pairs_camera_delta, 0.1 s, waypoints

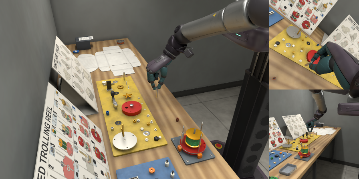R 92 -13 890, 2 85 53, -96 16 -22, 0, tips 15 36 125, 16 56 126, 6 44 67, -10 42 59, -22 40 54. Base. Camera 614, -3 -85 -53

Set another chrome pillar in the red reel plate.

position x=+39 y=+34 z=-72 rotation rx=-0.2 ry=-0.9 rz=-0.8 grip=+1 thumb thumb_x=+1 thumb_y=+7 thumb_z=-2 index index_x=+0 index_y=-5 index_z=-2 middle middle_x=+0 middle_y=+0 middle_z=+1 ring ring_x=+0 ring_y=+0 ring_z=+0 little little_x=+0 little_y=+0 little_z=+0 | base forward=+0 left=+0 turn_left=+0.0
